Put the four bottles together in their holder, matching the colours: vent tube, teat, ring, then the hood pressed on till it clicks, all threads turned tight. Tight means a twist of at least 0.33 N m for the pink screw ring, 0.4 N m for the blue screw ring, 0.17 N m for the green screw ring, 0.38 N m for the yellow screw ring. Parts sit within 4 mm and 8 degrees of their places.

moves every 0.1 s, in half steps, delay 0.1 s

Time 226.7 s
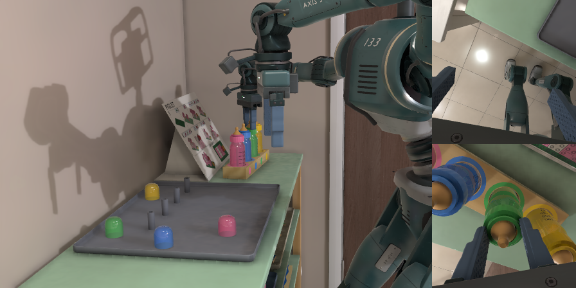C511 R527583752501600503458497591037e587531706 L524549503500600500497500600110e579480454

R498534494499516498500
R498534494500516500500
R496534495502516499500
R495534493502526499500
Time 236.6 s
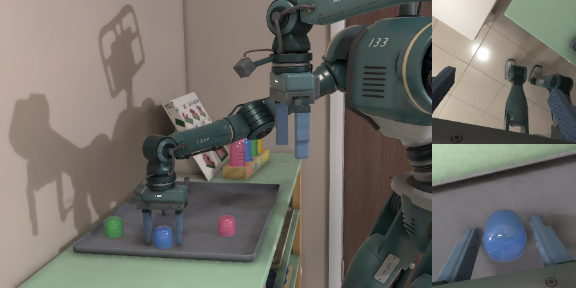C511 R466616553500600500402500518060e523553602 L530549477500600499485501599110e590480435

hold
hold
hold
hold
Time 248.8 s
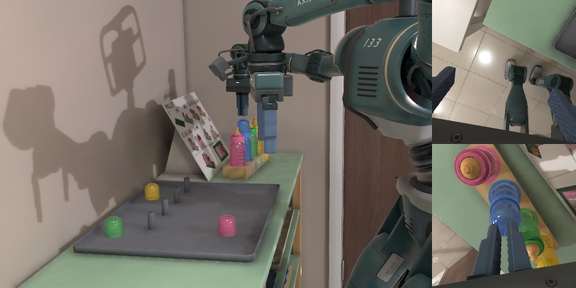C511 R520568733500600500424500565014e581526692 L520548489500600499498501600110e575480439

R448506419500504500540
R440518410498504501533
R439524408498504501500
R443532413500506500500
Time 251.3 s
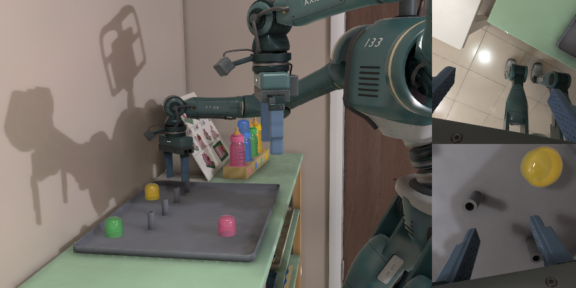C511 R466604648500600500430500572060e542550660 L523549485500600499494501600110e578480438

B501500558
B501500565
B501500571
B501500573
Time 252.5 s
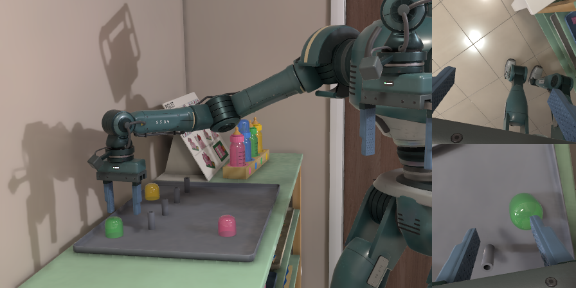C511 R441604570500600500405500531060e501550614 L567549452500600499448500586110e639480436

hold
hold
hold
hold
R491492499500506500500
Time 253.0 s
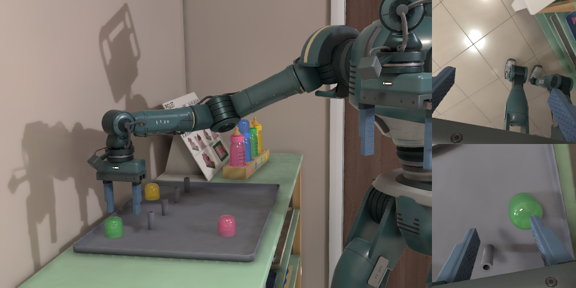C511 R441604570500600500405500531060e501550614 L566549452500600499449501586110e639480436

R478486500500512500500
R465490498500512500500
R459498499500512500500
R470506499500512500500
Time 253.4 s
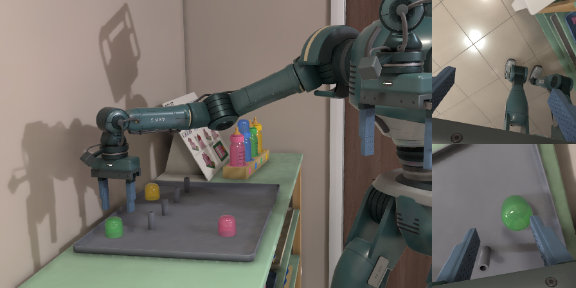C511 R436602570500600500407500538060e500548610 L567549452500600499449501586110e639480436

R485512501501512502500
R496512501501508502500
hold
hold
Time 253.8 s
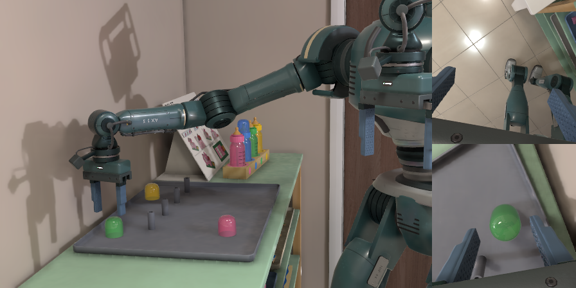C511 R432604570500600500411500545060e499546605 L566549452500600499449501586110e639480436

hold
R505512509
R511526517
R508540514
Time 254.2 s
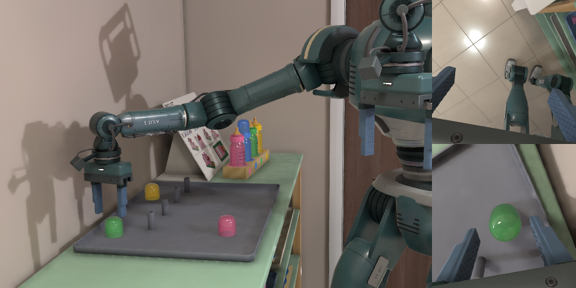C511 R433606571500600500411500545060e499547606 L566549452500600499449501586110e639480436

R501548504
R500546500
R502532499
R500516500
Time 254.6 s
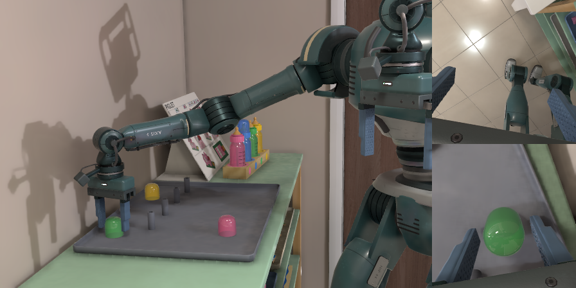C511 R434615573500600500411500545060e500550606 L566549452500600499449501586110e639480436

hold
hold
hold
R500500500500500500477
hold
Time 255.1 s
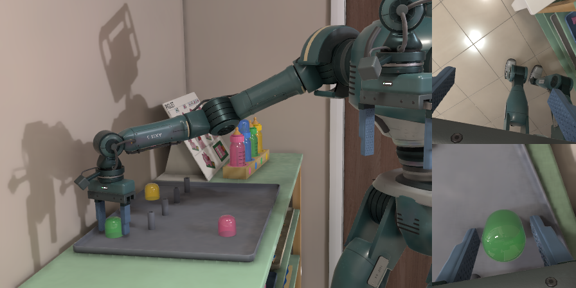C511 R434616573500600500411500545060e500551605 L566549452500600499449501586110e639480436

hold
hold
hold
hold
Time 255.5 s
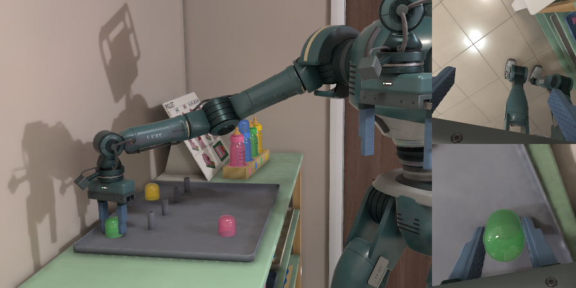C511 R434616573500600500411500545041e500551605 L566549452500600499449501586110e639480436

R501486504
R504462509499498498495
R506446532499496498500
R512442560500494500500
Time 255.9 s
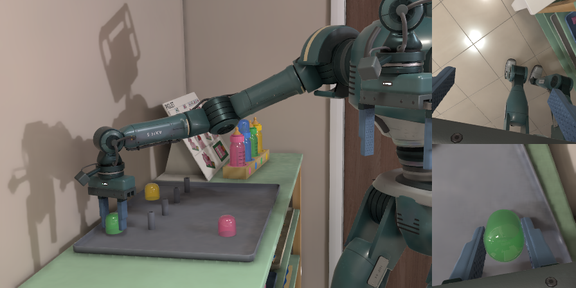C511 R434613574500600500410500544040e500550608 L566549452500600499449501586110e639480436

R516444582500490500500
R519450589500488500500
R521452593499488498500
R519454593499488498500
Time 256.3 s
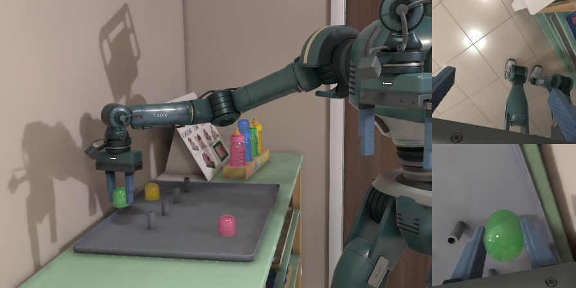C511 R437600590499600500408499538040e503547626 L566549452500600499449501586110e639480436

R518456592500488500500
R520456591500488500500
R519454593500488500500
R519454593500488500500
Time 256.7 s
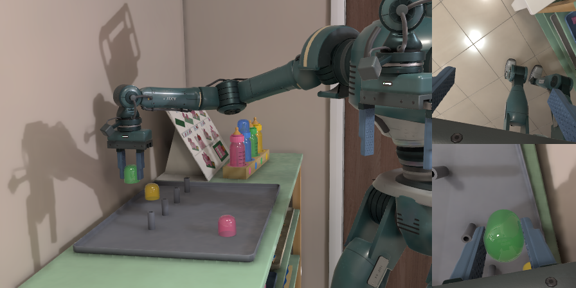C511 R441590610500600500404500529040e509541642 L566549452500600499449501586110e639480436

R518454592500488500500
R519454593499488498500
R519454593499488498500
R521454593500488500500
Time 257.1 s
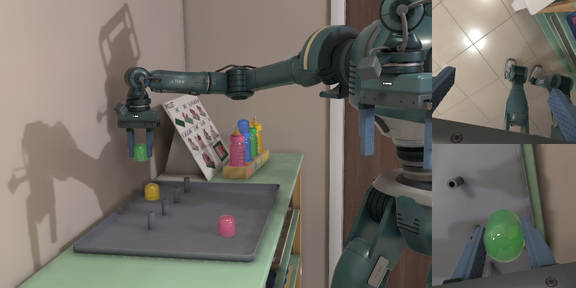C511 R445580631500600500402500520040e516532655 L566549452500600499449501586110e639480436

R519456589500488500500
R516460582502488499500
R513468566502490499500
R510476548500494500500
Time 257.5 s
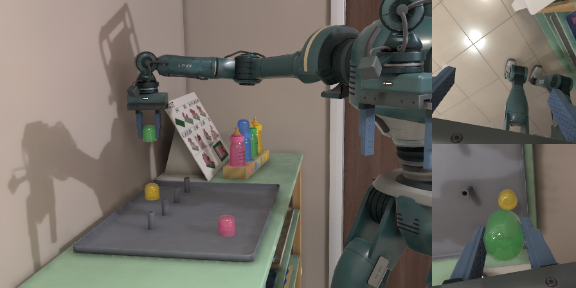C511 R449570650500600500401500511040e522523662 L567549452500600499449501586110e639480436

R506486528
R502494512
R501500502
hold
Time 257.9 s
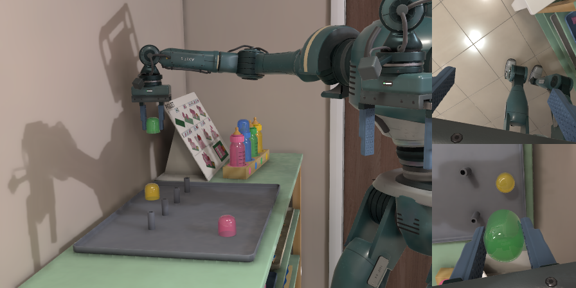C511 R450567657500600500400500508040e524520664 L567549452500600499449501586110e639480436

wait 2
B500500499
B497498492
B492494479
B486490465
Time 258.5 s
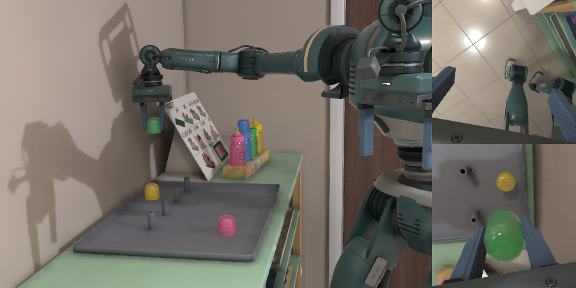C511 R451567658500600500400500509040e526521665 L566549453500600499449501586110e638480436

B481487452
B477485441
B474483434
B472482430
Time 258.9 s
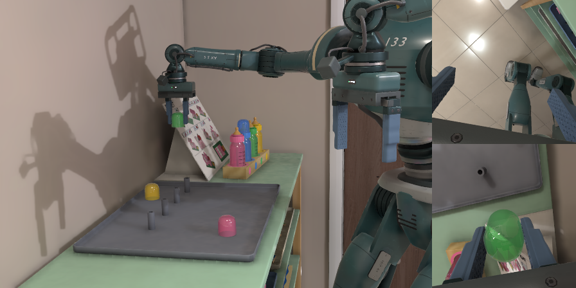C511 R471567688500600500403500523040e545520684 L556549469500600499462501592110e625480442

B471481429
B472482430
B475484436
B478486444
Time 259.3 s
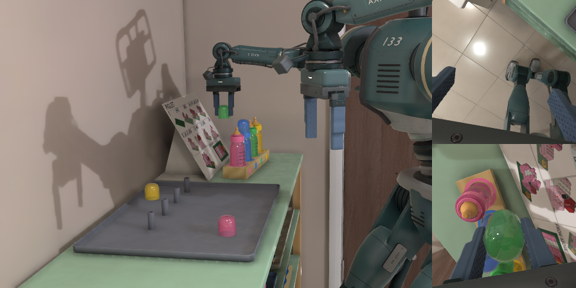C511 R509567728500600499410500543040e581520708 L545548496500600499482501598110e607480455

B482488455
B487491468
B493495482
hold
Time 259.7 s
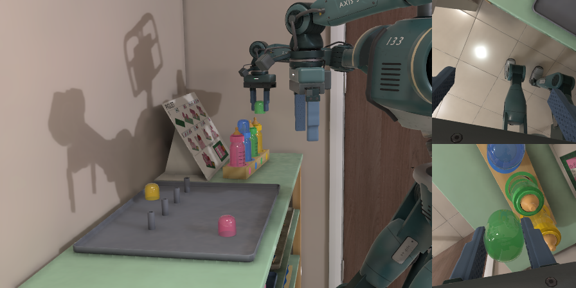C511 R539567750500600499417500556040e607520720 L541548515500600499497501600110e596480465

hold
hold
hold
hold
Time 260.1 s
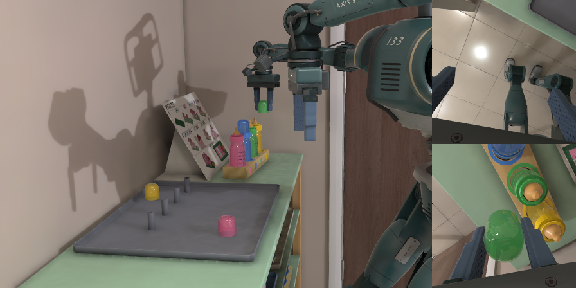C511 R540567751500600500417500556040e609521720 L541549515500600499497501600110e596480466

hold
R479502506500504500500
R457504510500510500500
R442506512502512499500
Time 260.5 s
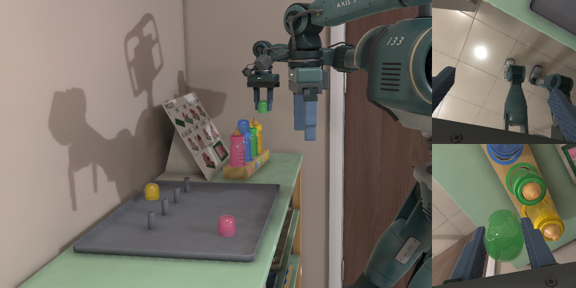C511 R539567751500600500418500557040e606523720 L541549515500600499497501600110e596480466

R439504513502512499500
R456508508502508499500
R478514504502504499500
R493510503
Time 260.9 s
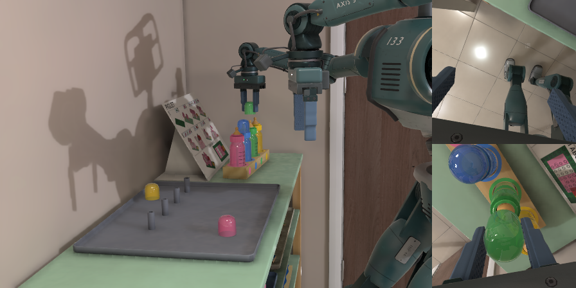C511 R527568753500600500423500564040e590529715 L541549515500600499497501600110e596480466

hold
hold
R504520500
R509540501
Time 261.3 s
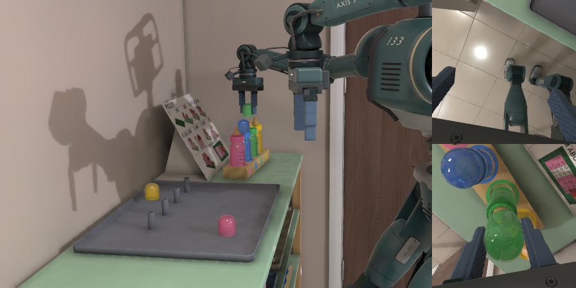C511 R526569754500600500423500564040e588529714 L541549515500600499497501600110e596480466

R507546502
R503536501
R499526498
R499518498
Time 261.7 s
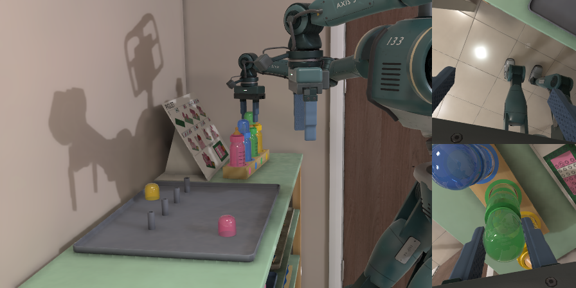C511 R528578754500600500423500564041e591532715 L541549515500600499497501600110e596480466

hold
hold
hold
R498498501
R500494500
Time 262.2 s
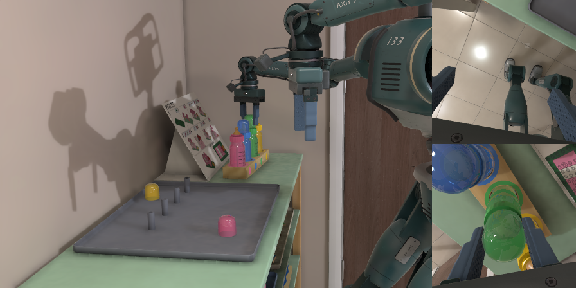C511 R528580754500600500423500564043e591532715 L541549515500600499497501600110e596480466

R502494499
hold
R500506500
R500512500
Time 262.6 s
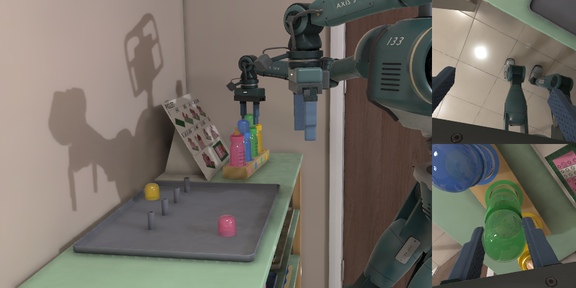C511 R528579754500600500423500564043e591532715 L541549515500600499497501600110e596480466

hold
hold
R501506502500502500500
hold
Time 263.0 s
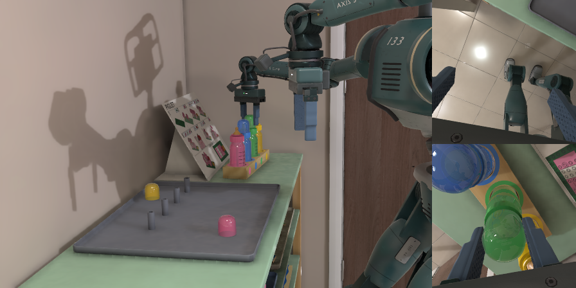C511 R528580753500600500423500564043e592532715 L541549515500600499497501600110e596480466

R500506500500500500500
hold
R498500501
R499494503
R500494500
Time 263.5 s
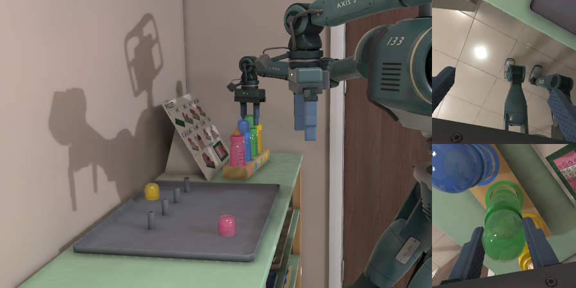C511 R528580754500600500424500565043e592532715 L541549515500600499497501600110e596480466

hold
R500506500
R499512498
hold
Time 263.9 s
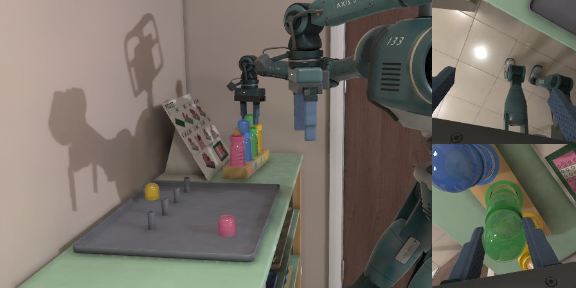C511 R528580754500600500424500565043e592532715 L541549515500600499497501600110e596480466

hold
hold
hold
R500510500500500500490
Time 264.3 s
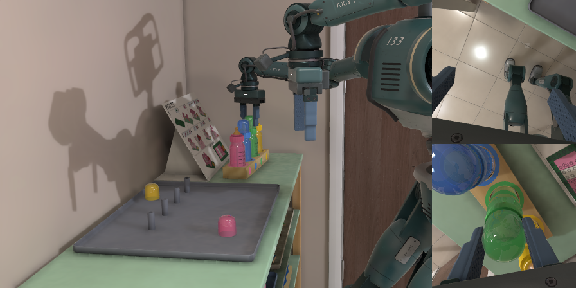C511 R528581753500600500424500565043e592533715 L541549515500600499497501600110e596480466

R502518499
R502522499
R500530500
R500538500
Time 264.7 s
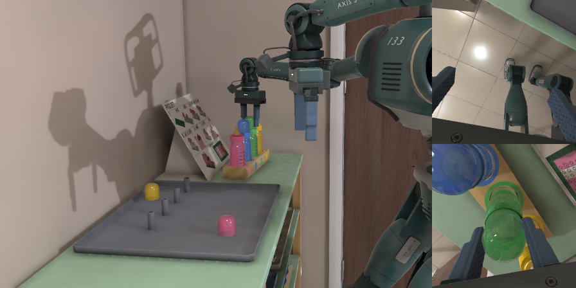C511 R528581753499600501424499565043e592533715 L541549515500600500497500600110e596480466

R500544500
R500546500
R500544500
hold
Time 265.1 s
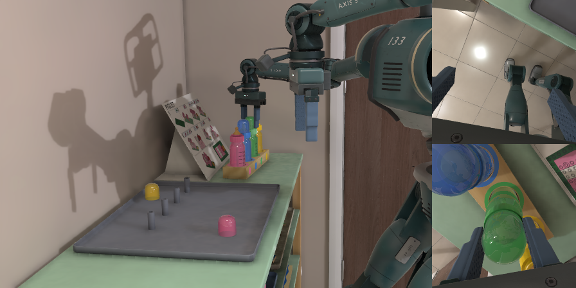C511 R528582753498600500424499565043e592533715 L541549515500600500497500600110e596480466

hold
R500520500
R500504500499498496517
R500502500
hold
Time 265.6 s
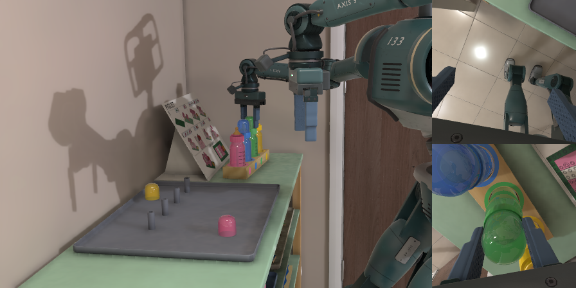C511 R528582753500600500424500565044e592533715 L541549515500600499497501600110e596480466

hold
R500494500
R500470500
R499444496
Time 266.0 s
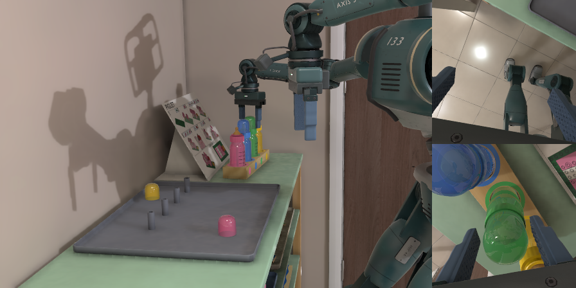C511 R528582753500600500424500564060e592533715 L541548515500600499497501600110e596480466

R498428477500498500500
R495428453500496500500
R488454423500492500500
R483486401500490500500
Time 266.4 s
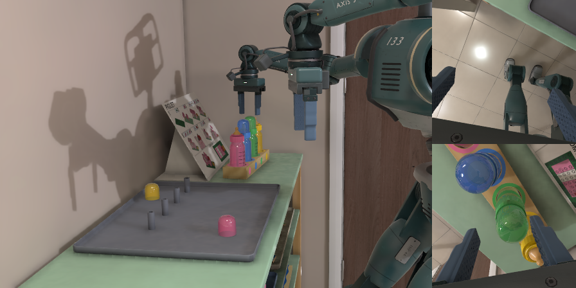C511 R527568748500600500423500563060e593529716 L541549515500600499497501600110e596480466

R484502391500488500500
R485504388500488500500
R484508391498488501500
R481514389497488499500
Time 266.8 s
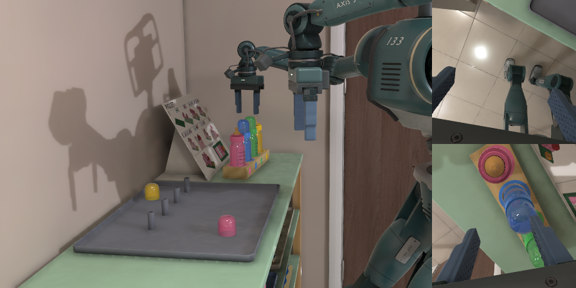C511 R524566725500600501417499556060e597530717 L541549515500600499497501600110e596480466

R481518389497490499500
R482520393500490500500
R485524394500488500500e471516486
R482526393498488501500e464522479
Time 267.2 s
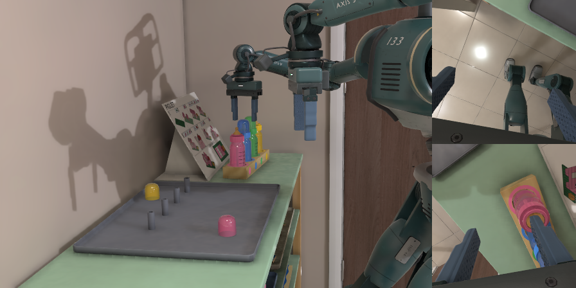C511 R521570701500600501413499549060e592535714 L541549515500600499497501600110e596480466

R482526393498490501500e458522475
R484526392499490498500e455518472
R482524393500488500500e448518466
R483526395498488501500e450528459
